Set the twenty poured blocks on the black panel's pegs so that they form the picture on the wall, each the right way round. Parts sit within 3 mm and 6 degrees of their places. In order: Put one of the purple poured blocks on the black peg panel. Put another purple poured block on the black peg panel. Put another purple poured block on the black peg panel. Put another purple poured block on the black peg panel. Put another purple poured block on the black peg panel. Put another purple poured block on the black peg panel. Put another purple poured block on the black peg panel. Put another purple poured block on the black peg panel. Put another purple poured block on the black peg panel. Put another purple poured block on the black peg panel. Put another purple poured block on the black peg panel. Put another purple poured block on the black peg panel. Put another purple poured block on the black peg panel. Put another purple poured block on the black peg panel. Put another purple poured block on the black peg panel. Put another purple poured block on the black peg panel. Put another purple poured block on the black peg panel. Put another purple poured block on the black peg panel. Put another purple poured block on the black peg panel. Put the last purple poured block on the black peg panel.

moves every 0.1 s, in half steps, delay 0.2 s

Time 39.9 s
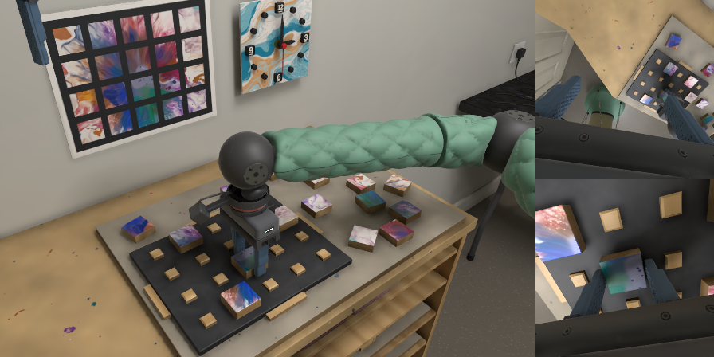C535 R493644393500600500440500580052e614598424 L421548371500600500558500581110e435530250

R526460532
R547474558500502500500
R564488580
R575496595500504500500e579500491
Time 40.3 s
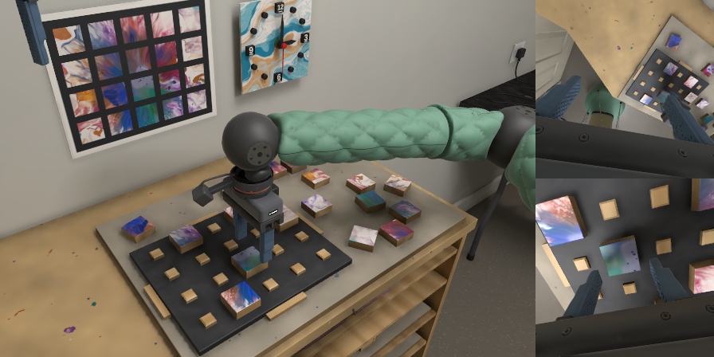C535 R496636398500600500440500580064e620596424 L421548371500600500558500581110e435530250

R575498595e576498489
R575496595500504500500e572496488
R571498592
R570502589
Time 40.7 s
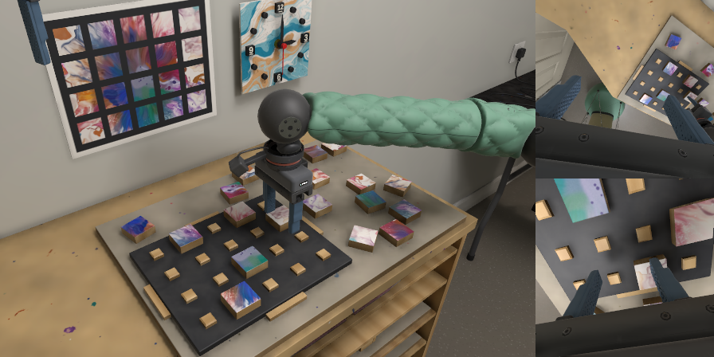C535 R511635417500600500442500581064e638595421 L421548371500600500558500581110e435530249

R564510580502502500500
R547514558
R529516536
R513510515
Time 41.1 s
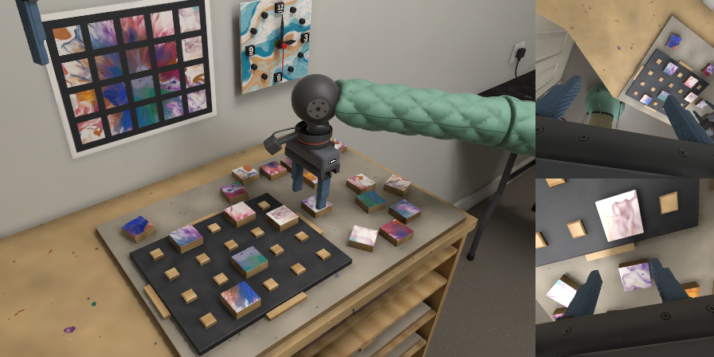C535 R523637433500600500443500582064e648596419 L421548371500600500558500581110e435530249

hold
hold
hold
R502516498500502498500
